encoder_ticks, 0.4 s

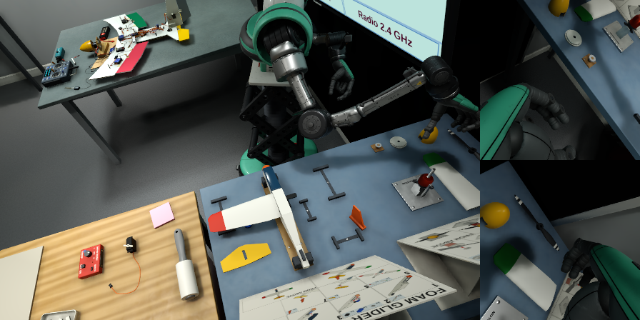R joints 31 46 0 101 41 -92 -27, 520 -437 188, 4 -42 -91, 91 40 -15, 86, tips 16 -19 120, 23 80 105, 5 84 112, -13 78 106, -32 69 91. L joints 18 19 -59 130 29 -72 93, 236 -162 99, -42 -76 -50, -86 16 48, 28, tips 15 -25 124, 24 -68 125, 6 -68 125, -10 -40 66, -22 -39 60. Torso joints 312. Base. Camera 93 -1056 861, -21 57 -79, 98 16 -14
2405,2577,2053,3199,2513,1006,1739,86,16,-19,120,23,80,105,5,84,112,-13,78,106,-32,69,91,2253,2265,1376,3526,2373,1227,3110,28,15,-25,124,24,-68,125,6,-68,125,-10,-40,66,-22,-39,60,312,0,0,2048

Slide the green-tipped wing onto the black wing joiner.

2529,2529,1963,3001,2473,1090,1674,86,15,-19,120,23,80,105,5,84,111,-13,78,106,-32,69,91,2253,2265,1376,3527,2373,1227,3109,28,15,-25,124,24,-69,125,6,-68,125,-10,-41,66,-21,-39,60,312,0,0,2048
